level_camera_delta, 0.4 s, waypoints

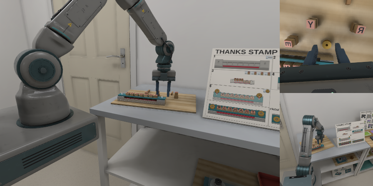R 115 235 802, -1 100 1, 99 1 -12, 42. Base. Camera 276, 0 27 96, 100 0 0

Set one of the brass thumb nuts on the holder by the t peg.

R501520499500500500500 B500500500
